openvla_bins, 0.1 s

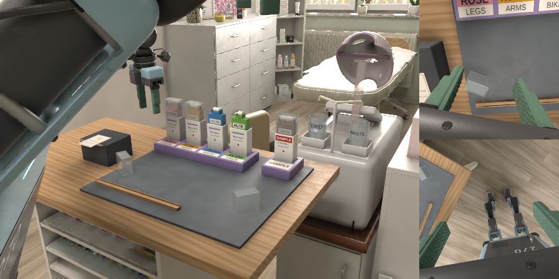R 56 -172 501, 4 93 37, 17 36 -92, 110. L -176 -96 1187, 4 93 38, 63 27 -73, 66. Base. Camera 534, -4 -93 -37

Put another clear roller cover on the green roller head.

128 128 128 128 128 128 255 115 141 124 128 135 131 152 128 128 128
